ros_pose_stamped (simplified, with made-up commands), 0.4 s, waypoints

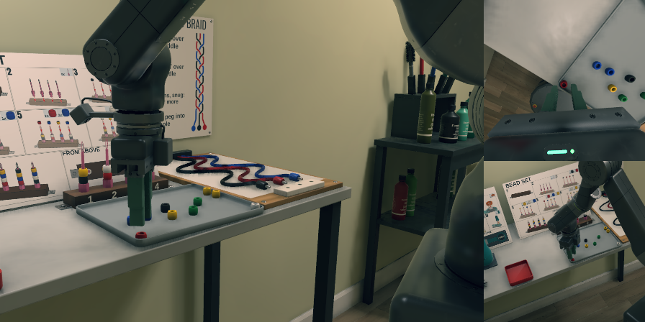R 544 61 49, 0 -1 -100, 41 -91 0, 26. Camera 96 579 272, 47 -86 -20, -88 -48 3
pose: {position: {x: 0.5443, y: 0.0608, z: 0.0486}, orientation: {x: 0.978, y: 0.210, z: 0.000, w: 0.003}}
gripper: {position: 0.0256}

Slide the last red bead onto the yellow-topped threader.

pose: {position: {x: 0.5439, y: 0.0625, z: 0.0397}, orientation: {x: 0.978, y: 0.209, z: 0.001, w: 0.001}}
